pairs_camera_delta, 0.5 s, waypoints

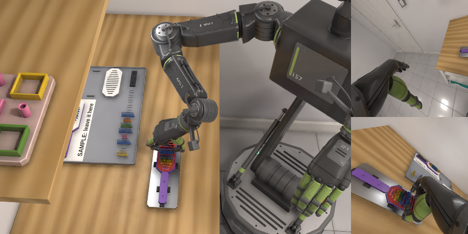R -28 107 1236, 1 62 79, -100 -7 6, 23, tips 16 20 106, 16 73 108, 6 43 69, -10 41 61, -21 40 56. L 287 140 819, 1 61 79, 70 -57 43, 96, tips 15 12 123, 21 -106 124, 4 -106 125, -13 -107 122, -28 -104 102. Base. Camera 1087, -1 -61 -79

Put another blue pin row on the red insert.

R: position x=+0 y=+10 z=+13 rotation rx=-0.1 ry=+0.2 rz=+0.3 grip=-1 thumb thumb_x=+0 thumb_y=+0 thumb_z=+0 index index_x=+0 index_y=-1 index_z=+0 middle middle_x=+0 middle_y=+0 middle_z=+0 ring ring_x=+0 ring_y=+0 ring_z=+0 little little_x=+0 little_y=+0 little_z=+0 | L: position x=+0 y=+0 z=+0 | base forward=+0 left=+0 turn_left=+0.0
